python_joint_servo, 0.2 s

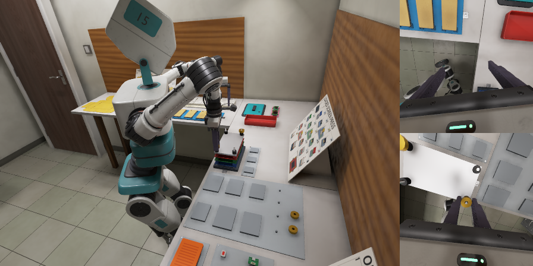R joints 131 17 -125 120 -61 57 98, 338 -66 927, 0 0 -100, -29 -96 0, 30. L joints 94 65 -79 111 97 -103 -55, 410 310 980, 0 0 -100, 97 -22 0, 122. Torso joints 327. Base. Camera 226 -939 1516, 4 86 -50, 99 -10 -9
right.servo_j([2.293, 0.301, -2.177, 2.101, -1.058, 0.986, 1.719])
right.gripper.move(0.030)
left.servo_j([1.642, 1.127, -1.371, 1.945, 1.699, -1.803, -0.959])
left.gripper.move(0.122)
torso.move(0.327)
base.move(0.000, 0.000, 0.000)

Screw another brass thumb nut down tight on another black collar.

right.servo_j([2.336, 0.270, -2.215, 2.099, -1.011, 0.949, 1.991])
right.gripper.move(0.014)
